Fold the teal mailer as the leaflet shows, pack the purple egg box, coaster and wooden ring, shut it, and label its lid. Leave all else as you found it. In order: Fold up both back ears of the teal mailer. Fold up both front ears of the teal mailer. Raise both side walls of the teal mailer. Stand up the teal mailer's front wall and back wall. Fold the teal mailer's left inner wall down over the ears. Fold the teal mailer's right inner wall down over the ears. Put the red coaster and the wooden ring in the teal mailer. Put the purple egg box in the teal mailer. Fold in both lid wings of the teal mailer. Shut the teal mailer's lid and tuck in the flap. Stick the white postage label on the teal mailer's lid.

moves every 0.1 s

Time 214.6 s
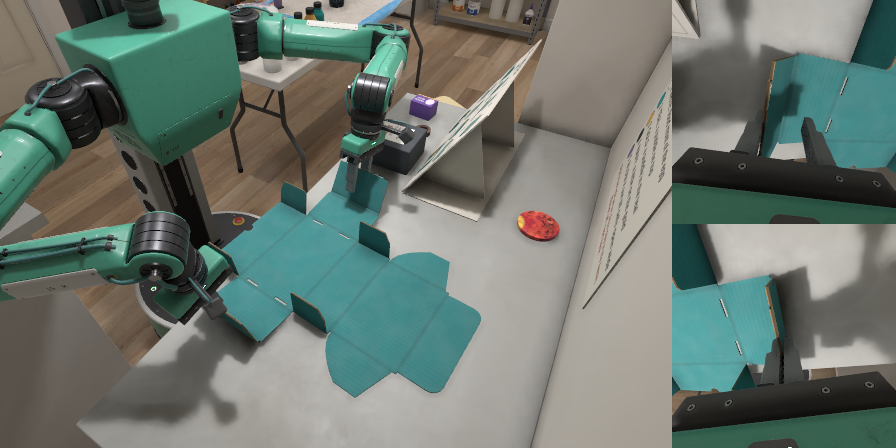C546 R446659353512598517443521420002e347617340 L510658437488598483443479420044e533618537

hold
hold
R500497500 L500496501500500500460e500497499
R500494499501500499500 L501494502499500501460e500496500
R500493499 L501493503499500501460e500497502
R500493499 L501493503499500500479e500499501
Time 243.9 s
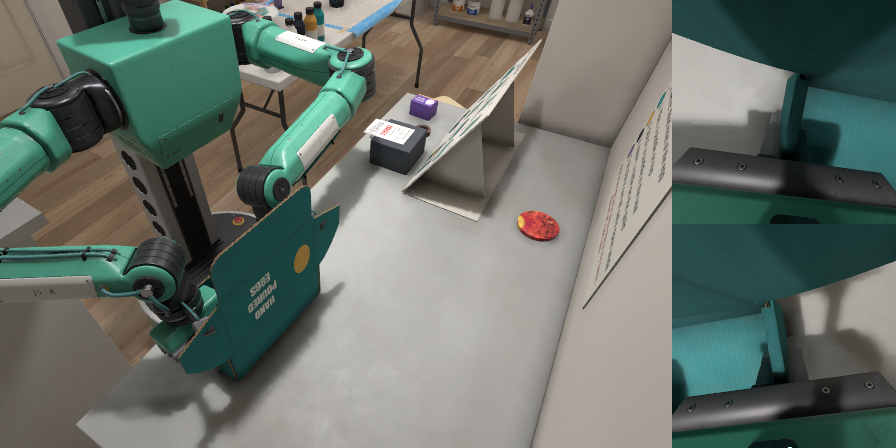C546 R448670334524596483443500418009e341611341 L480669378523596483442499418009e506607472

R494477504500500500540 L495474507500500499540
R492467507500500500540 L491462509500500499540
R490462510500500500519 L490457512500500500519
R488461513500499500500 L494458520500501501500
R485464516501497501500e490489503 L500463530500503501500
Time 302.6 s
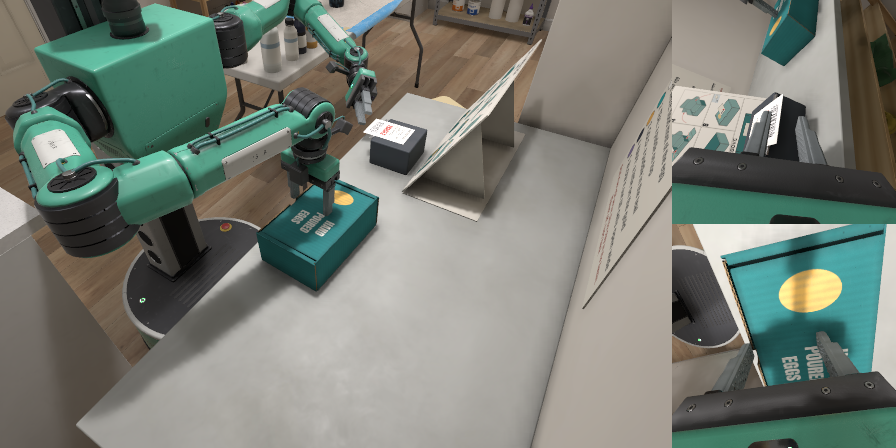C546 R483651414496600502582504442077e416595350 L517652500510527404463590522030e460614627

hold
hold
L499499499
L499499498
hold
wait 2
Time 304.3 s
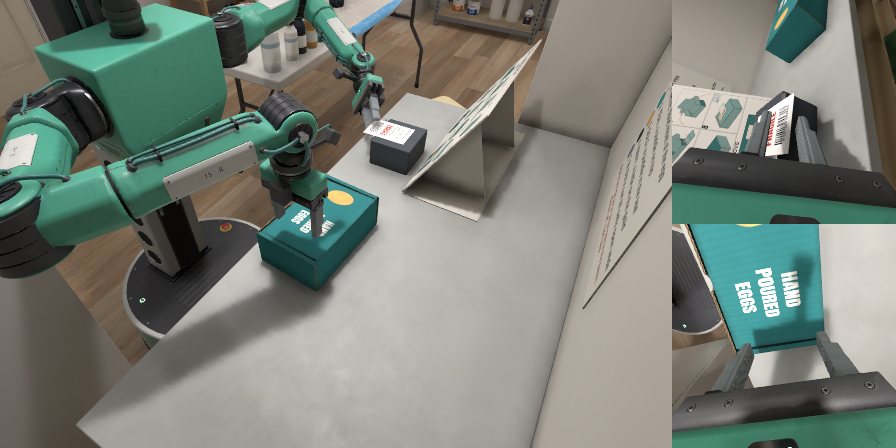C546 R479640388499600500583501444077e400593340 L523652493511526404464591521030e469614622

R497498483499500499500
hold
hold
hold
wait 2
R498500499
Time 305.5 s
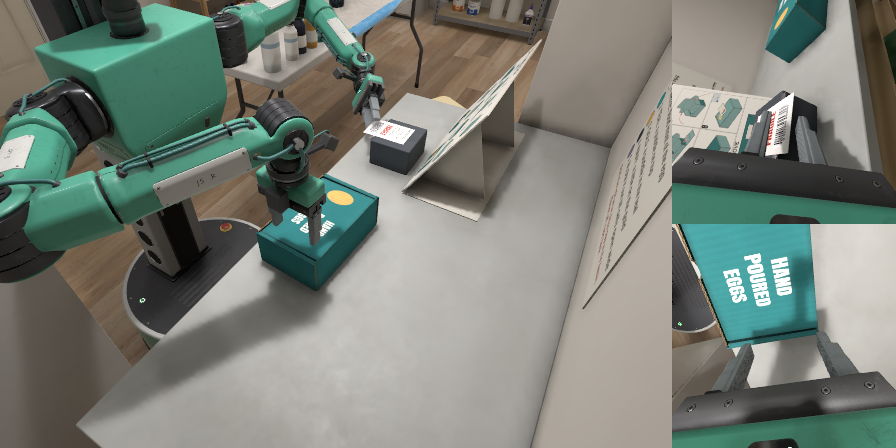C546 R479640384500600499583500444074e397593339 L523653493511526404463591521030e469614622

R499500500500500500460 L499497500
R499499500500500500466 L499496500
L499496500
L498500500501500501500
L497499500
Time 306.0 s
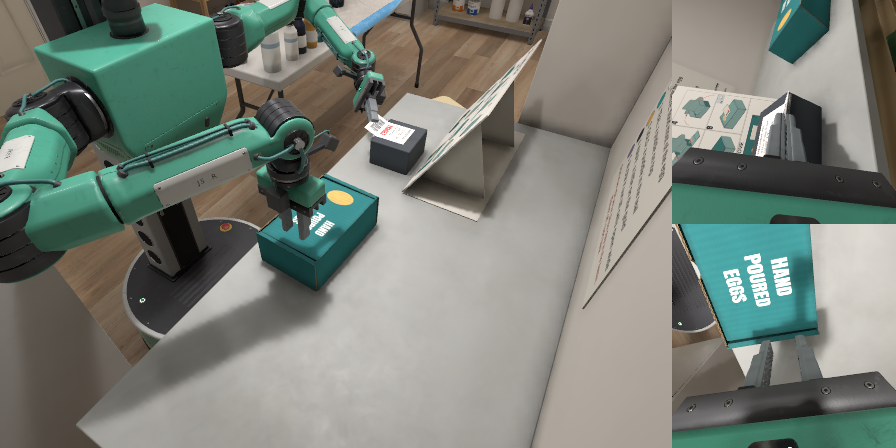C546 R479640384500600499583500444029e397593339 L523650493511526404464591520000e469614622

L497492501
L496482502
L495472504
L495467505
L495465501
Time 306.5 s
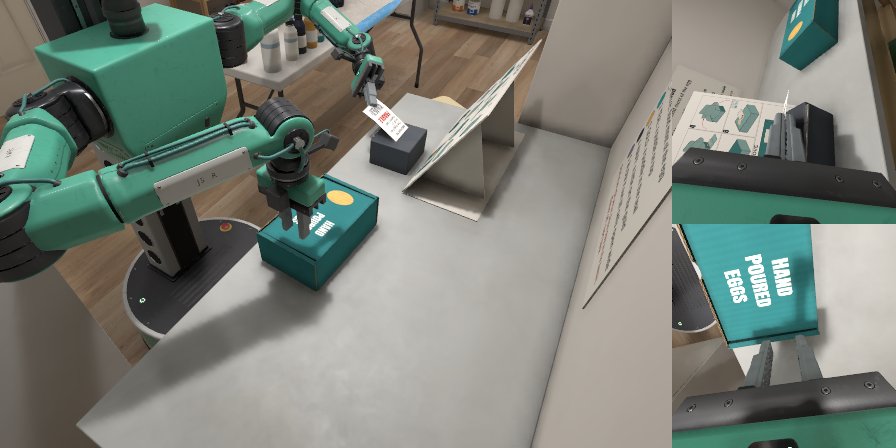C546 R479640384500600499583500444029e397593339 L522638495511527404463591521000e465612624

L493467496e499499501
L487476482e510501495
L483486469
L481493459500501500500
L480497455
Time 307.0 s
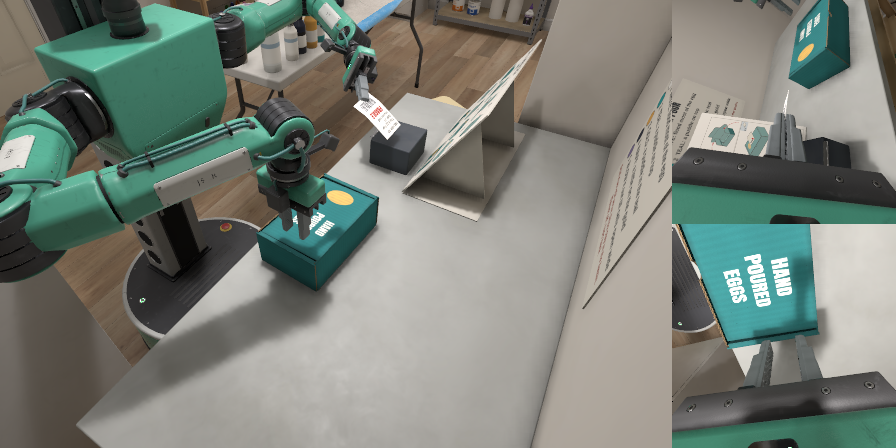C546 R479640384500600499583500444029e397593339 L514629480510527404463591522000e473612621

L480498456500501500500
L480498459
L481498459500501500500
L482498460500501500500e538505465
L481499459500501500500e538505460
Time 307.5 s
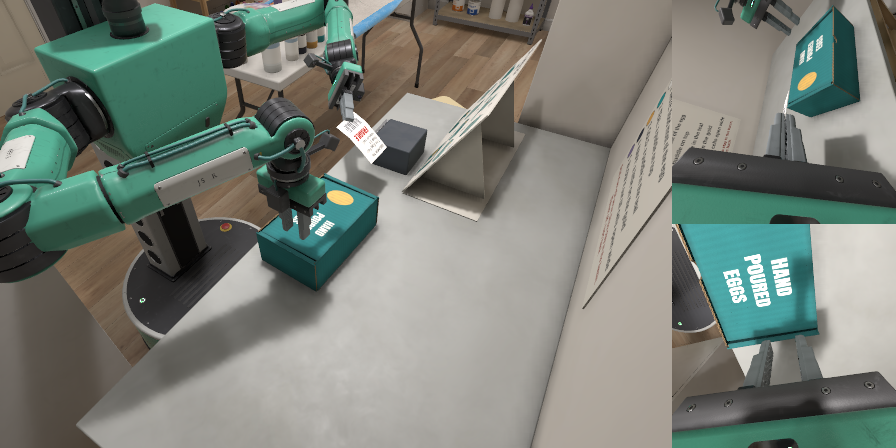C546 R479640384500600499583500444029e397593339 L505629459508527404464590523000e493615605

Re499498500 L480498456
L479498454500501500500
L479498454
L479499454500501500500e529534440
L480498454e523542437
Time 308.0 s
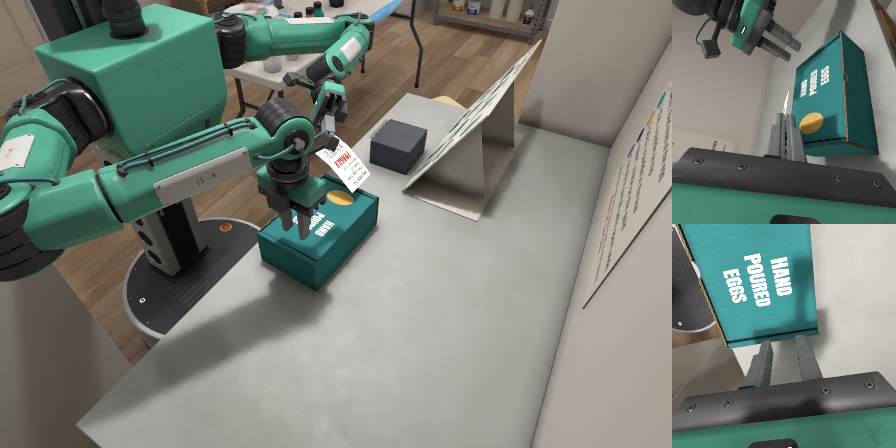C546 R479640384500600499583500444029e397592339 L494629432505527404464590524000e512625577

L479498454499501500500e516546435
L479498454e508547432
L481499457500501499500e504537439
L483500463e499529446
L486502473e495526460
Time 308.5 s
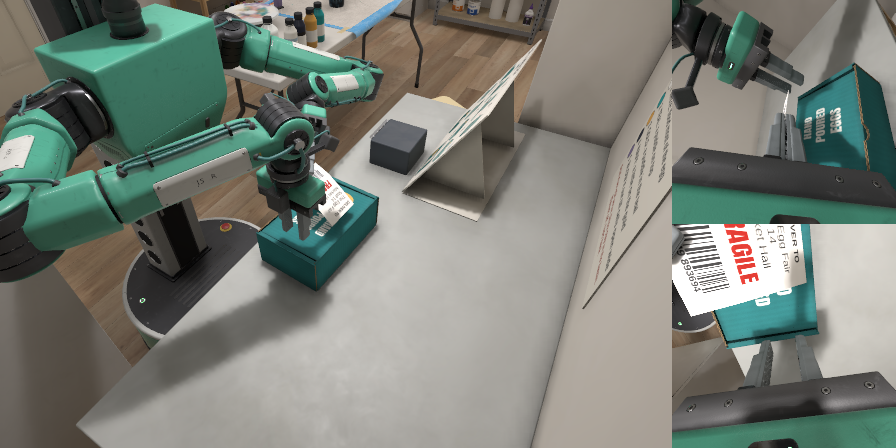C546 R479641383500600499583500444029e397592339 L484629409504527404465590524000e517646543

L492507486499500500500
L497509496
L499505500
hold
hold
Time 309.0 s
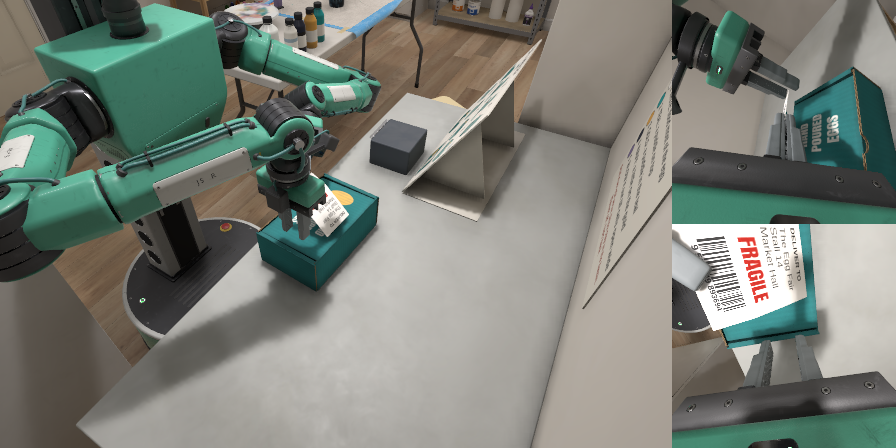C546 R479640383500600500583500444029e397592339 L483632406504526404465591523000e515652538

hold
hold
L499499502
R500499501
L499499502
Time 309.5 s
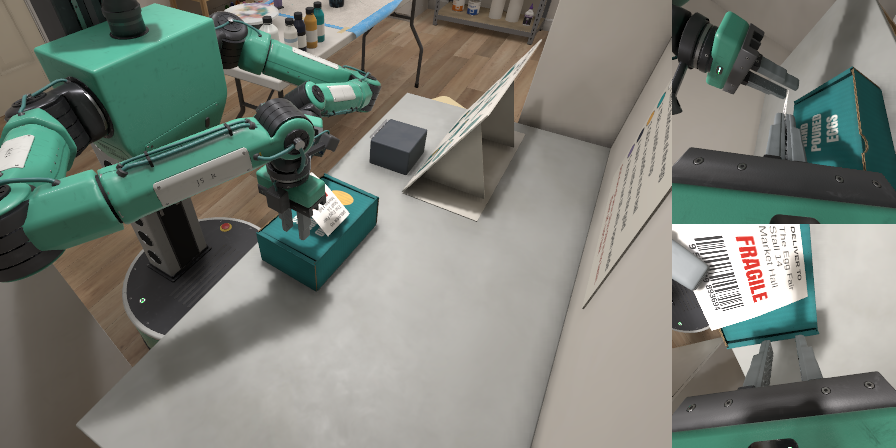C546 R479640384500600500583500444029e397592339 L483632406504526404465591523000e515652538

hold
R499499501
hold
L499502501
L498508501
L496512502
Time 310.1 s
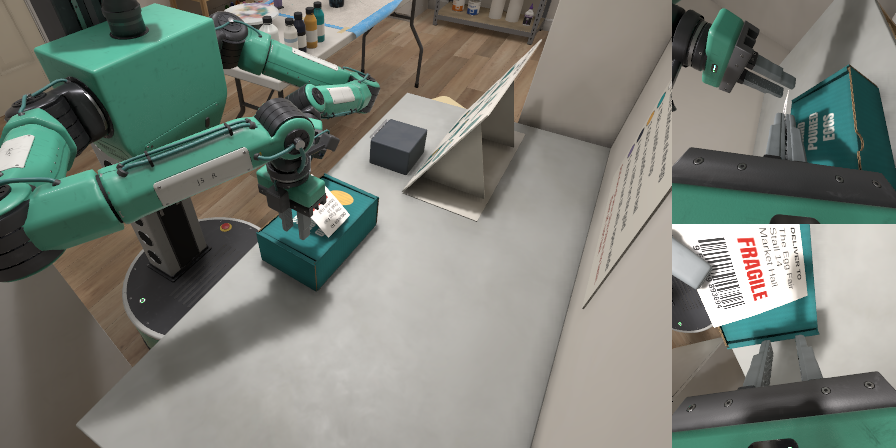C546 R479640384500600500583500444029e397592339 L482634407504526404465591523000e514653539

L494514504e491518503
L493513505e489522502
L493513505e490519503
R502500505 L493513504
R508502514 L494513504
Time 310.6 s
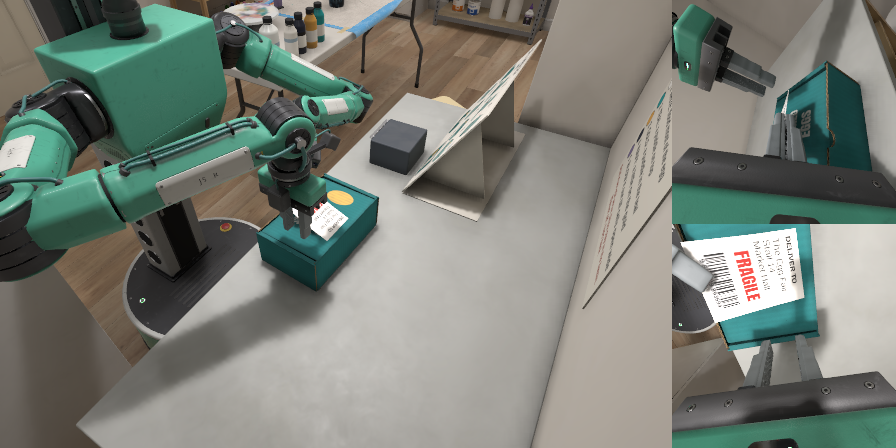C546 R480641385500600500583500444029e398592340 L479642409504526404465591524000e509662541

R514505523 L495514504e488518504
R518506528 L497514503e486521503
R518508528501499499500 L497511502e490515503
R515510525 L498505501e496505502
R511511518 Le499501501
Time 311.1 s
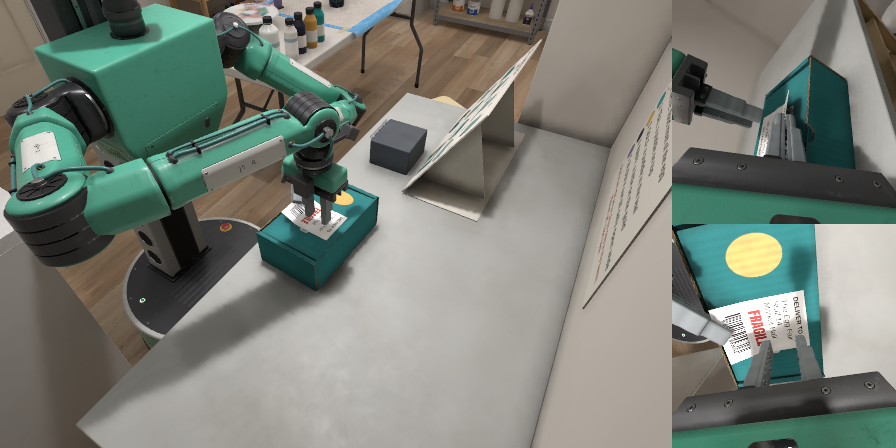C546 R489645399500600500583500444029e410593346 L478647410504526404465591524000e504670542

R505512510
R501513503
R499512501
R499509500
R499504500
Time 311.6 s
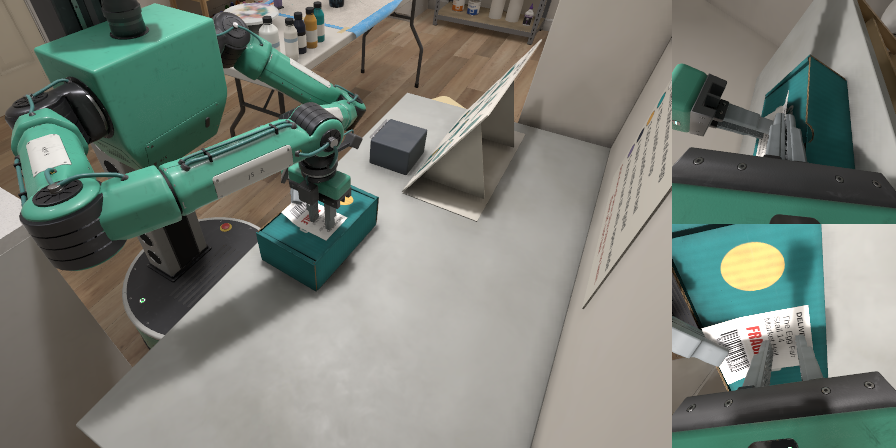C546 R490651400500600501583500444029e412597347 L478648410504527404465591524000e504670542

hold
hold
L499498501500500500510
L499498501500500500508
hold
hold
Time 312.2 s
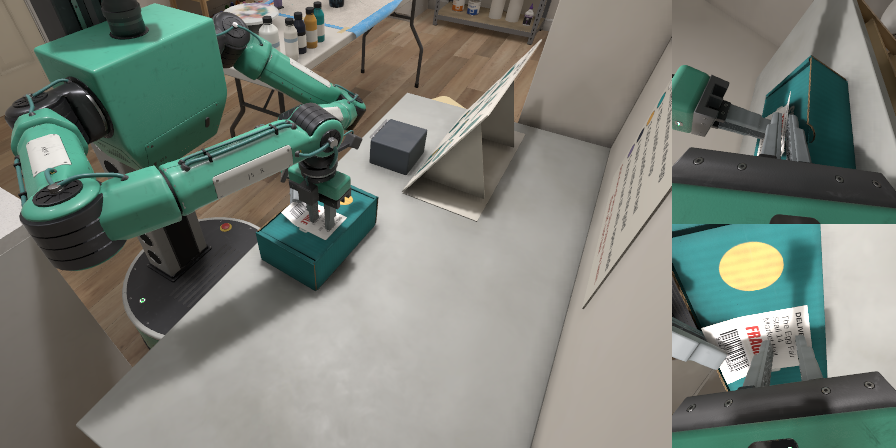C546 R490651400500600500583500444028e412597347 L478647410504527404465590524006e504670542

L500499503
L500498508
R499498500 L499496514
R498492500 L500494518
R496488502 L501492521
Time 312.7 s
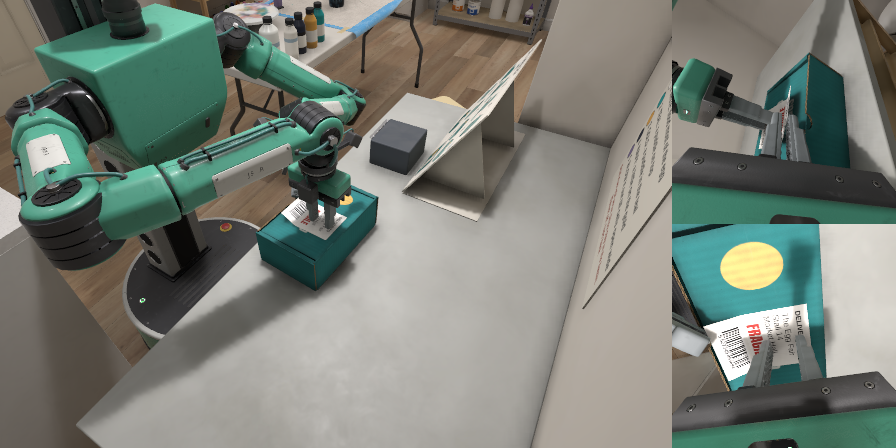C546 R490649400500600500583500444029e412596347 L478645416504527404465590524006e504669548

R492489505 L503490525e504485527
R487494508 L505489526e505481530
R483497511e495494498 L506489524
R483500511e496497498 L504492517
R488504508 L501496508
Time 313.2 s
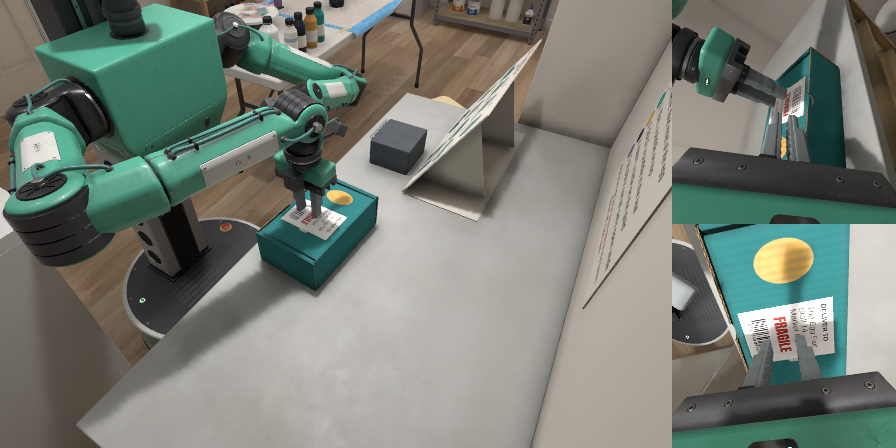C546 R482648405501600500583500444029e410594346 L481641428504527404465590524006e506661562

R493508504
R497510501
R498508500
hold
R499500501
hold
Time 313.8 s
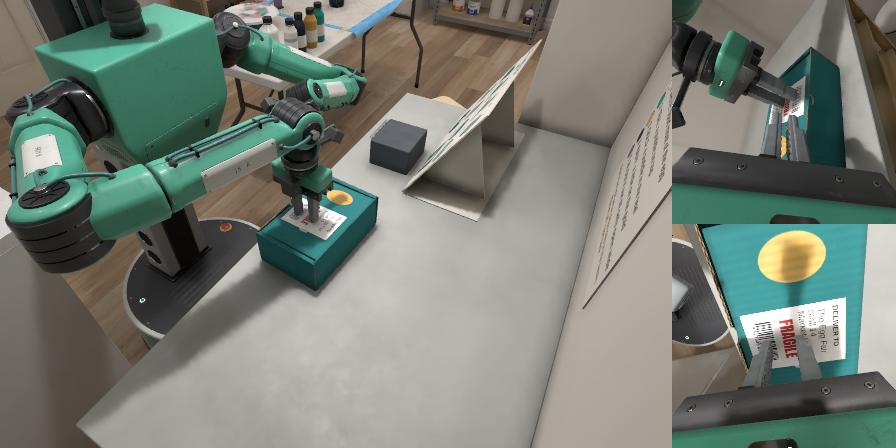C546 R481652405500600500583500444028e409596345 L481641428504527404465590524006e506660562

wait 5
R499501500
R499502500
hold
hold
R499490500500500501506 L506497506505497502540
R496478498 L513493512510493504540
R487473491 L516490516512491505540
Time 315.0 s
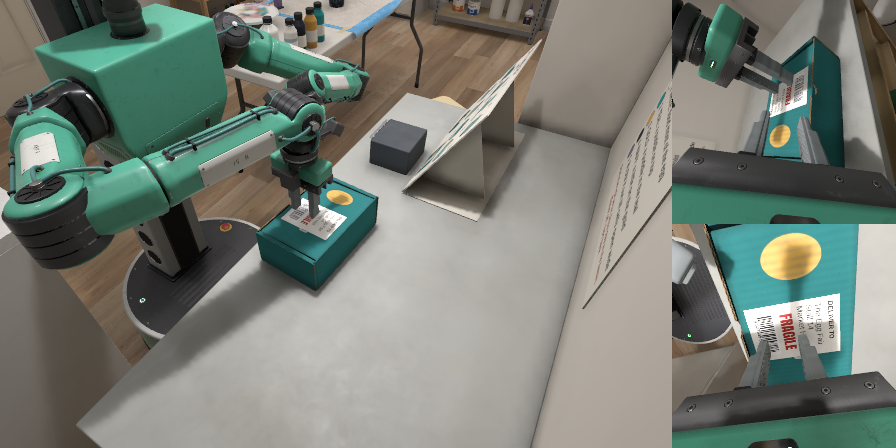C546 R481646405500600500583500444034e409594345 L485639431509536407459586530044e508657562

R476475483e474489487 L516490517513490505522
R468478476e465491483 L517490517513490505500
R465481472e461495482 L517490517513490505500
R464483471e460498483 L518490518513490505500
R464484473e458499484 L517490518513490505500
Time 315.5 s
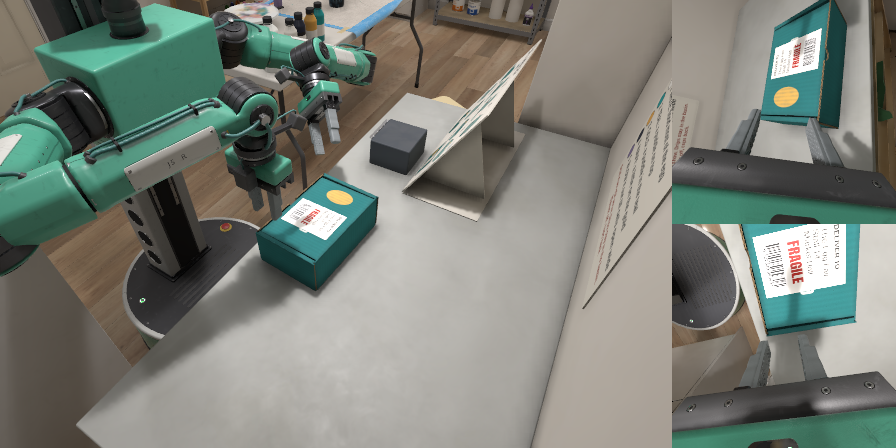C546 R463635391500600500583500444034e390590337 L495634441520558421444573540056e514644562

R469486477 L515491518513491505500
R475488481 L513492515511492504500
R486493490 L508495509506495503500
L502498503502498501500
L500499501
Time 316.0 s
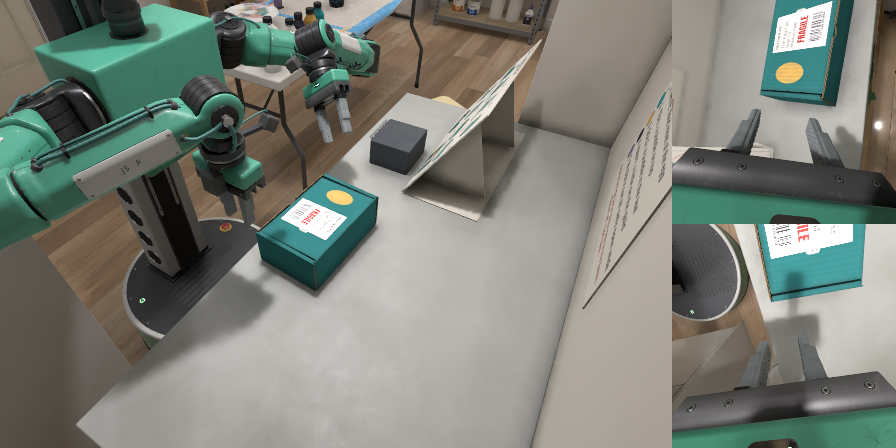C546 R455631384500600500583500444034e378590333 L499631446524569432436564543056e516636560

hold
hold
hold
hold
hold
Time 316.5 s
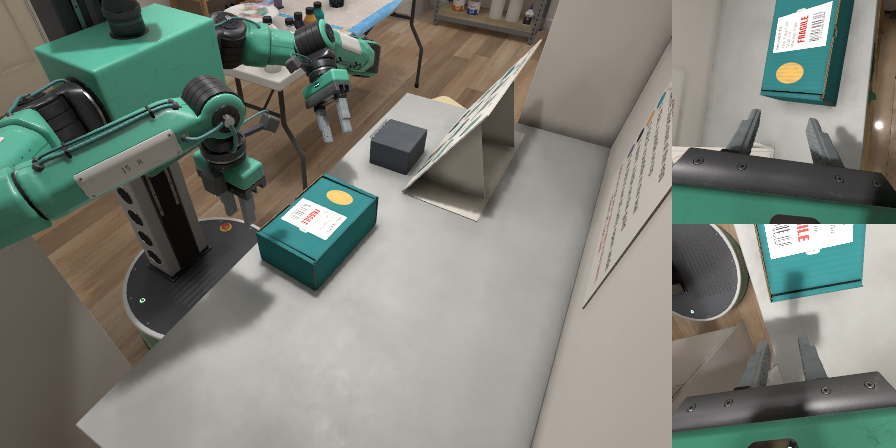C546 R455631384500600500583500444034e378590333 L499631446524569432437564543056e516636560

hold
hold
hold
hold
hold
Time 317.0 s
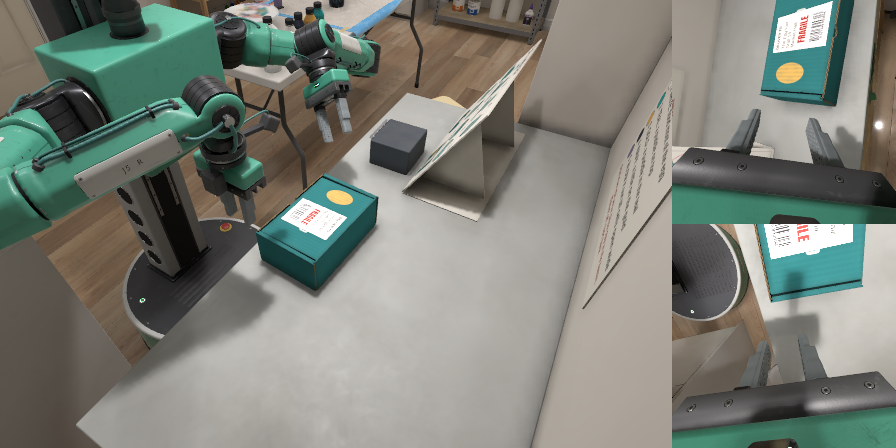C546 R455631384500600500583500444034e378590333 L499631446524569432437564543056e516636560

done
